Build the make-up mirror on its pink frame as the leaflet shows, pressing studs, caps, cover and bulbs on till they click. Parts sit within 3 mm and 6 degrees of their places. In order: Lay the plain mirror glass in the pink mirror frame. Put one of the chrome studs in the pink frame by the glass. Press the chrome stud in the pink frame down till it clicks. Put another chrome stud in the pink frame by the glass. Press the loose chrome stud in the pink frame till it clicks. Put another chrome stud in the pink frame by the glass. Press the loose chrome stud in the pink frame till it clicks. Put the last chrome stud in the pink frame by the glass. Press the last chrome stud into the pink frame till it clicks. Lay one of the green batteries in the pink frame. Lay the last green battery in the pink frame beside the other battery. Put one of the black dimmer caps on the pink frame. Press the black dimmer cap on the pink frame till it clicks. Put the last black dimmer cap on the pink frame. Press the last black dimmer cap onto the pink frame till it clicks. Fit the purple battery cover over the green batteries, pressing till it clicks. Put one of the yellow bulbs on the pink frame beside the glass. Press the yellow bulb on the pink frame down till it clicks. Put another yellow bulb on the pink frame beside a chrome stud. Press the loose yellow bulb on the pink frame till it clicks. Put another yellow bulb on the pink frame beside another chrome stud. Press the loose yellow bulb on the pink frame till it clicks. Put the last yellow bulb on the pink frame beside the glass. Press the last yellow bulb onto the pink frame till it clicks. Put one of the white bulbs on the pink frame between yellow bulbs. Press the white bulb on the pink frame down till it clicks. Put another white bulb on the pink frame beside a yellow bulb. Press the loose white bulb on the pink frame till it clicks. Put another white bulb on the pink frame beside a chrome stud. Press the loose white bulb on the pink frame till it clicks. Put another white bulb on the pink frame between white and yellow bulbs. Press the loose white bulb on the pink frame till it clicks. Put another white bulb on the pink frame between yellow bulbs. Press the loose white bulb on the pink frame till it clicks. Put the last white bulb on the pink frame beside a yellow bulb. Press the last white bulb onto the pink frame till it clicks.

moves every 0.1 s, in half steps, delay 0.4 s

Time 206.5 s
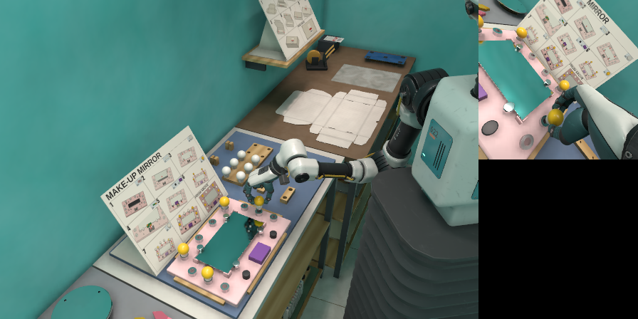C537 R511730502500600501402500518028t515525624i524568625m506568625r490542556l478542551e613698501

hold
R498498500
R498500500
hold
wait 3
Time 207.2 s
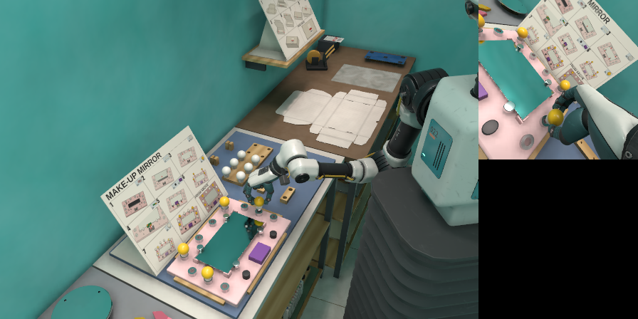C537 R511730502500600500402500517028t515525624i524568625m506568625r490542556l478542551e613698502

R498500498
R498502498
R500506498
R500508498
R500508498
R500508498
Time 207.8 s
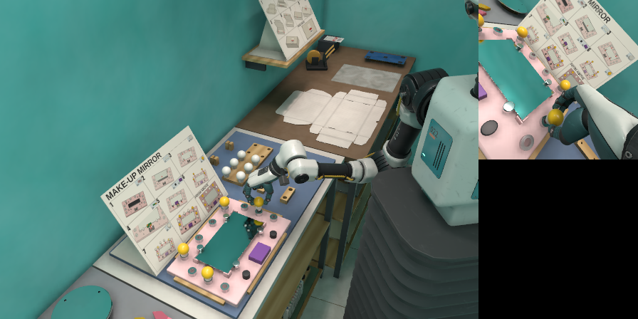C537 R511731502500600500402500517028t515525624i524568625m506568625r490542556l478542551e613698501

R500508498
R500508498
hold
hold
